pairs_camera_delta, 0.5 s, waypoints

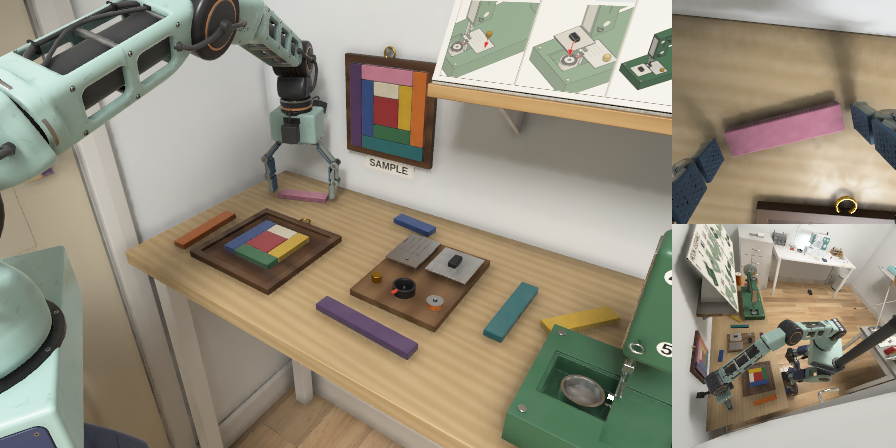R -73 -72 1058, 3 86 51, 96 12 -27, 126. Base. Camera 1248, -3 -86 -51

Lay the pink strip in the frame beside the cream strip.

position x=+0 y=+0 z=+0 rotation rx=+0.1 ry=+0.0 rz=+0.0 grip=-20 | base forward=+0 left=+0 turn_left=+0.0
